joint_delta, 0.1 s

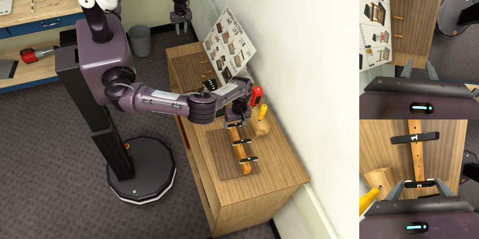R joints 101 37 -125 81 -63 13 48, 551 -261 123, 1 0 -100, -100 7 0, 86. L joints 130 62 -130 109 -81 16 -135, 447 334 261, 0 0 -100, -100 -6 0, 33. Torso joints 841. Base. Camera 149 -869 1229, 11 54 -83, 96 -26 -4

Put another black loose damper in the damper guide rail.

R500500500499499501500453 L500499500499500500500500 B500500500
